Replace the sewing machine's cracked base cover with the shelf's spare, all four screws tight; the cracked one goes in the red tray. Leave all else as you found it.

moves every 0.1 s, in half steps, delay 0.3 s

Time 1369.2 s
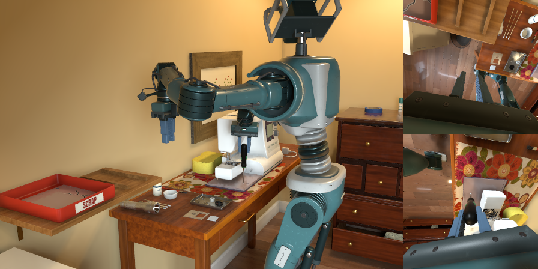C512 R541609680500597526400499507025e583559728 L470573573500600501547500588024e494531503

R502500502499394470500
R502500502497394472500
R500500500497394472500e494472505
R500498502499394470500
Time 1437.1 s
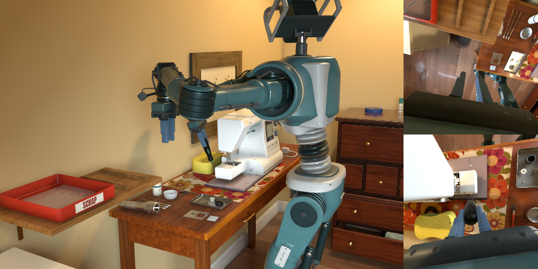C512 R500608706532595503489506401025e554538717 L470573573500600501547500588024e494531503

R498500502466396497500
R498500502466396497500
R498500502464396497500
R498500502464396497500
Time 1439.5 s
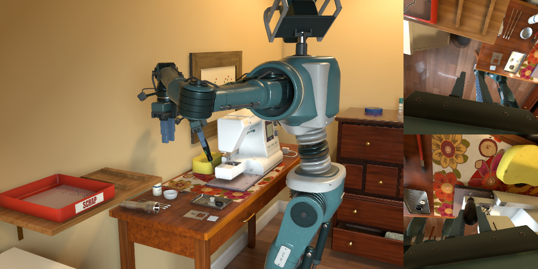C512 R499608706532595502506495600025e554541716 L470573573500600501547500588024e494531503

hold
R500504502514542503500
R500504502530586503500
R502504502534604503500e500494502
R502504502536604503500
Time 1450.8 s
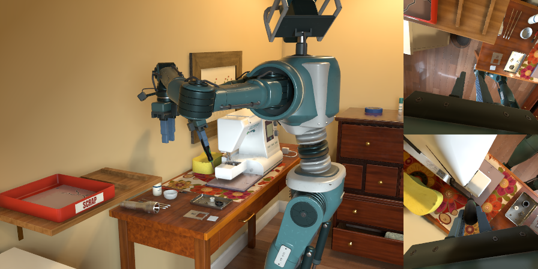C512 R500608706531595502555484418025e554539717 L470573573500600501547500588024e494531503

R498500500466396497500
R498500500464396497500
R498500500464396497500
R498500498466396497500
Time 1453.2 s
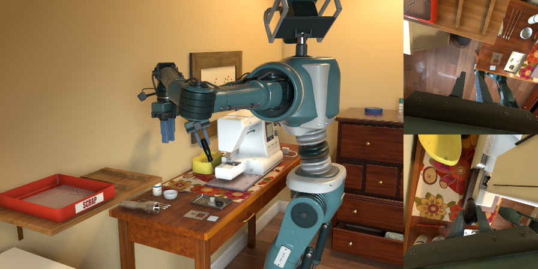C512 R499609706532595502594469482025e554540717 L470573573500600501547500588024e494531503

R504504500536606503500e502492502
R502506500536606503500
R502506500536606503500
R502506500536606503500
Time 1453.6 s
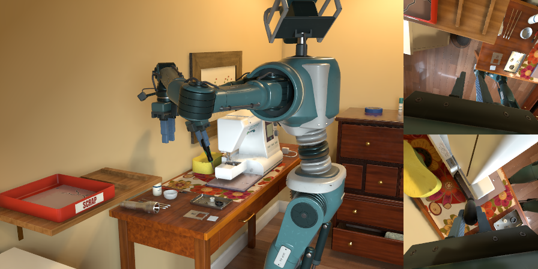C512 R500608706532595502551485416025e554539717 L470573573500600501547500588024e494531503

R502506500536606503500
R502506500536606503500
R500506500536606503500
R500506500536606503500
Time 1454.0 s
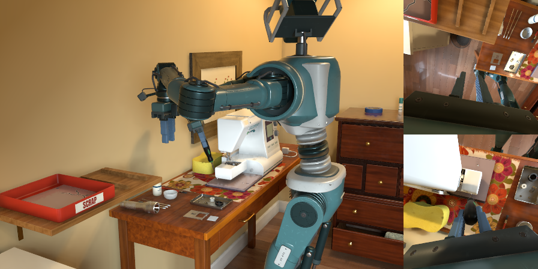C512 R500609706532595502476510404025e554539717 L470573573500600501547500588024e494531503

R500506500536604503500
R500506500536604503500
R500506500536606503500
R500506502536606503500e496492498
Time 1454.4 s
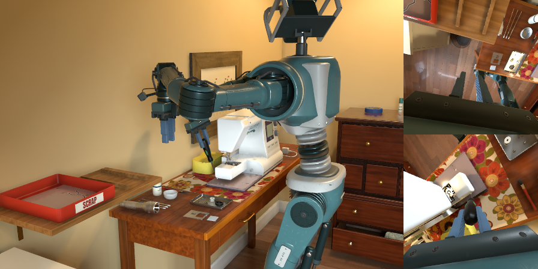C512 R500609705532595502416529454025e554539716 L470573573500600501547500588024e494531503

R500506502536606503500
R500506502536606503500
R500506502536606503500
R502504502534598503500
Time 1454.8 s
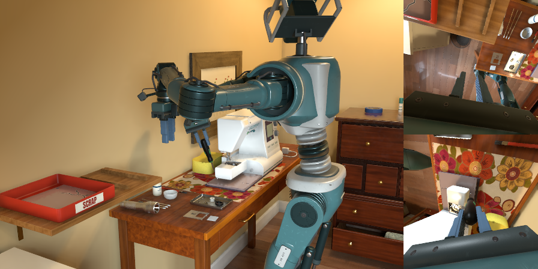C512 R499609705532595502408530524025e553538716 L470573573500600501547500588024e494531503

R502500502522562502500
R502498502506516499500
R502496502486462499500
R502498500472418497500
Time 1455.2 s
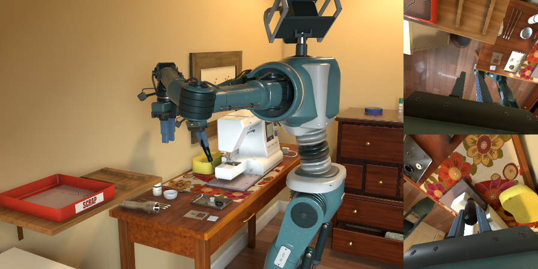C512 R499609705531595503457511590025e553537716 L470573573500600501547500588024e494531503

R500498498468400497500
R500500498466396497500
R502500500466396497500
R502498500466396497500
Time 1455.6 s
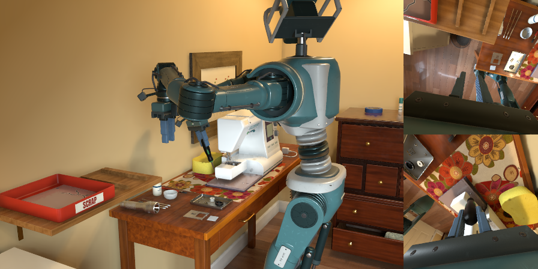C512 R499608706531595502435520574025e553537716 L470573573500600501547500588024e494531503

R502498500466396497500
R500500500464396497500
R500500502464396497500
R500500502466396497500
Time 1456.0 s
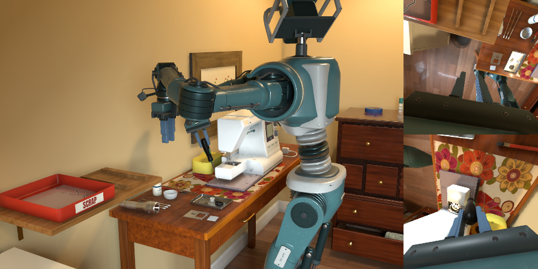C512 R500608705532595503406532490025e554538717 L470573573500600501547500588024e494531503

R500498500466396497500
R500498500464396497500
R500500502464396497500
R500500504466396497500
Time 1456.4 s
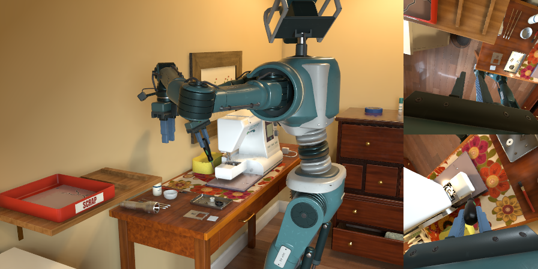C512 R500608706532595503444521420025e554539717 L470573573500600501547500588024e494531503

R500500502466396497500
R500500500464396497500
R498500500464396497500
R498500502464396497500
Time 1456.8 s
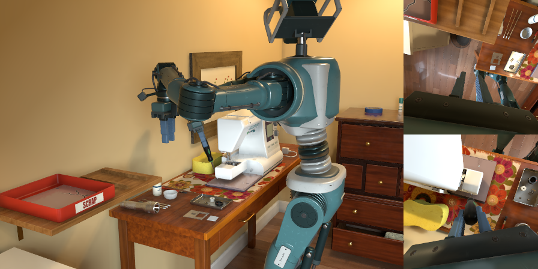C512 R500608706532595503519497402025e554540717 L470573573500600501547500588024e494531503

R498500502464396497500e498496498
R498500500464396497500
R498500500466396497500
R498502500466396497500
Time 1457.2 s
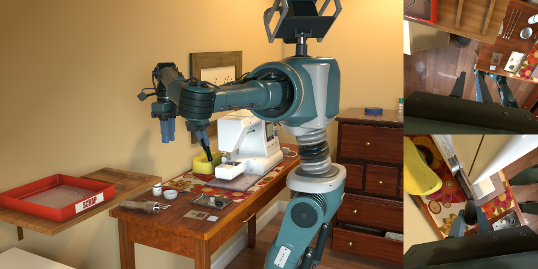C512 R499608706532595502581474448025e554540717 L470573573500600501547500588024e494531503

R498500498464396497500
R498500498464396497500
R498500498466396497500
R498500498466396497500
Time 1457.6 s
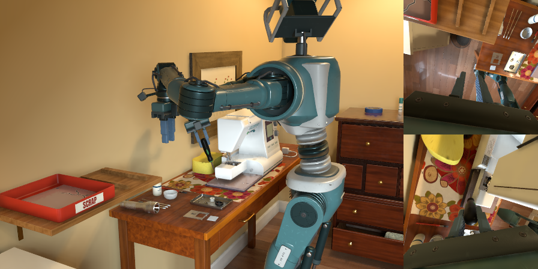C512 R499608706532595503593468517025e554540716 L470573573500600501547500588024e494531503

R500498498464396497500
R500500500466404497500
R500504500480440498500
R502506500494478501500
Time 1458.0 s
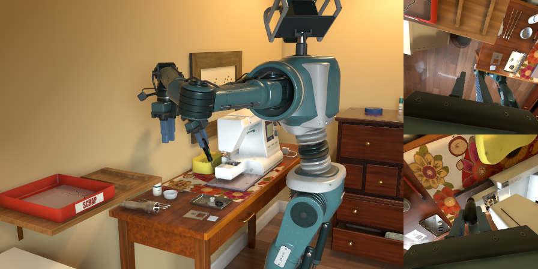C512 R499608706532595503542484589025e554541716 L470573573500600501547500588024e494531503

R502504500
hold
hold
R500504502514544501500
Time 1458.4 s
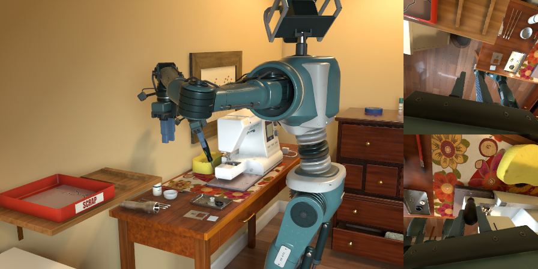C512 R499609706532595503506495600025e554541716 L470573573500600501547500588024e494531503

R500506502530588503500
R502504502536604503500
R502504502536604503500
R502504502536604503500
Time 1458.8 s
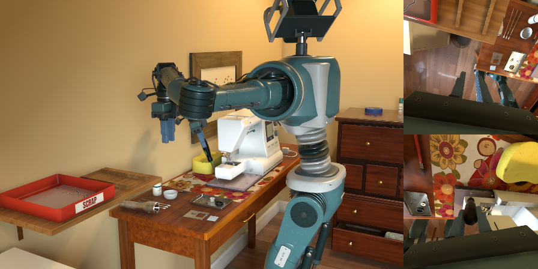C512 R499609706532595502528488595025e554541716 L470573573500600501547500588024e494531503

R504504502537606505500e505494506
R504504502537606505500
R502504502536606503500
R502504502536606503500
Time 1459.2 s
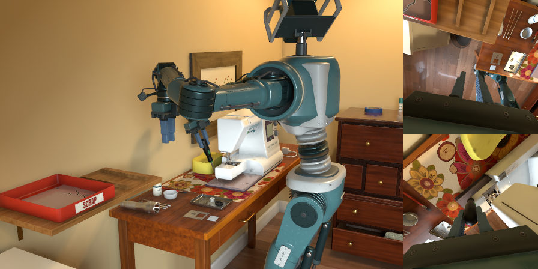C512 R499609706532595502585470543025e554541716 L470573573500600501547500588024e494531503

R504504500536606503500
R504504500537604505500
R504504500536604503500
R502504500536606503500
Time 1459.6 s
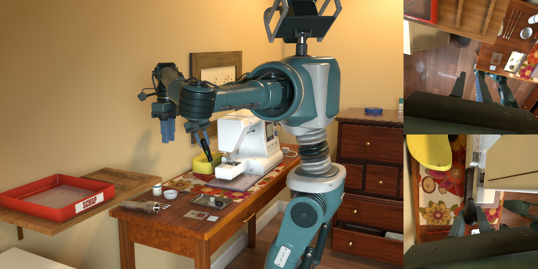C512 R499609706532595502591470472025e554540716 L470573573500600501547500588024e494531503

R502504500536606503500
R502504500536606503500
R502504500536604503500e500494500
R502506500536604503500
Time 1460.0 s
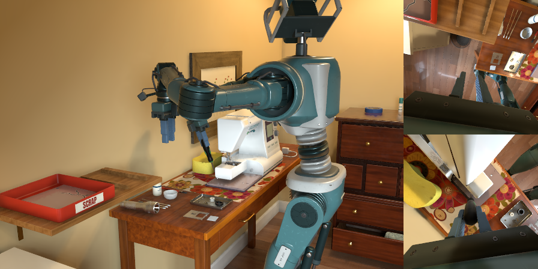C512 R500609706532595503533491406025e554540717 L470573573500600501547500588024e494531503

R502506500536604503500
R502506500536606503500
R500506500536606503500
R500506500536604503500
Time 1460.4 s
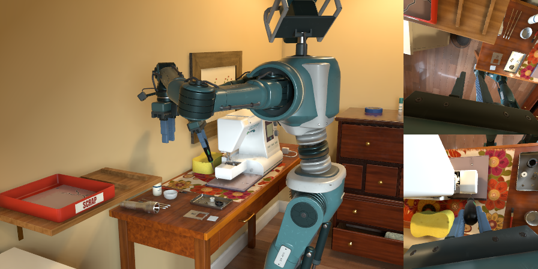C512 R500609705532595502457517411025e554539717 L470573573500600501547500588024e494531503

R500506500536604503500
R500506502536604503500
R500506502536606503500e502492500
R500506502536606503500
